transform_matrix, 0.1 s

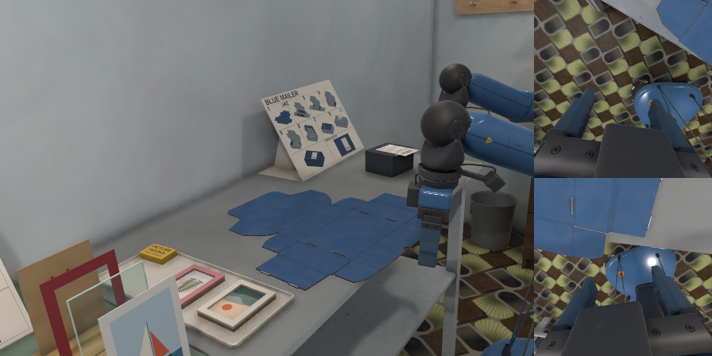R 376 -48 121, 7 9 -99, -17 -98 -10, 79. L 452 388 120, 7 -1 -100, -17 -99 0, 79. Base. Camera 539 1181 535, 23 -92 -33, -97 -22 -8
right matrix: 0.983 -0.168 0.074 0.376 -0.174 -0.981 0.085 -0.048 0.058 -0.097 -0.994 0.121; gripper: 0.079
left matrix: 0.983 -0.170 0.070 0.452 -0.169 -0.985 -0.013 0.388 0.072 0.001 -0.997 0.120; gripper: 0.079
base: 0.000 0.000 0.000

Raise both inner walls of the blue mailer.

right matrix: 0.983 -0.168 0.072 0.376 -0.174 -0.981 0.086 -0.049 0.056 -0.097 -0.994 0.120
left matrix: 0.983 -0.170 0.069 0.453 -0.169 -0.985 -0.012 0.388 0.070 0.001 -0.998 0.120
base: 0.035 0.035 -0.117
